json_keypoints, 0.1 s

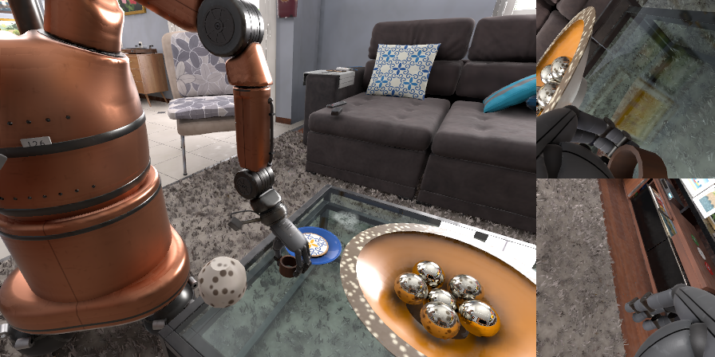R 429 17 585, 0 0 -100, 100 0 0, 81, tips 13 -10 103, 18 89 104, 3 90 105, -11 90 102. L 285 526 391, 1 0 -100, -71 -71 0, 33, tips 13 -13 105, 18 -59 105, 4 -59 106, -10 -52 102. Camera 729 413 849, -88 13 -45, 15 99 -1
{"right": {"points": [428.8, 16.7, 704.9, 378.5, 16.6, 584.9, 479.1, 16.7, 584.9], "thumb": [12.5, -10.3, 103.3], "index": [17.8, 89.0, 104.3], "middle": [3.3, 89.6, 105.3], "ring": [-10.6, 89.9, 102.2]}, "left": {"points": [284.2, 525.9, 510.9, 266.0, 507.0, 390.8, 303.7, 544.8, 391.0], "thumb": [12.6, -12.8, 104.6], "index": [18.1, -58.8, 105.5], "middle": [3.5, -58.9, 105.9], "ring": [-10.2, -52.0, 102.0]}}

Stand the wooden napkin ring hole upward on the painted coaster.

{"right": {"points": [428.7, 17.0, 704.8, 378.5, 16.8, 584.7, 479.1, 16.9, 584.8]}, "left": {"points": [261.7, 545.6, 530.3, 248.7, 531.8, 410.3, 275.8, 559.0, 410.4], "thumb": [13.4, -27.5, 102.5], "index": [17.7, -50.3, 103.6], "middle": [3.6, -52.9, 104.3], "ring": [-10.2, -51.7, 102.0]}}
